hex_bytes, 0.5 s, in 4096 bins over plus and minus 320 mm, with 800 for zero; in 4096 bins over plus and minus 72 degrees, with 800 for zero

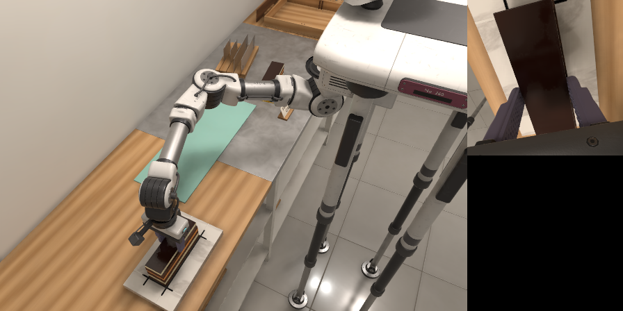R -188 881 482, 0 100 0, -88 0 47, 50. Base. Camera 984, -2 74 67, 100 2 0

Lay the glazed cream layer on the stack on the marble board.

80080181F8008008006A3800800800
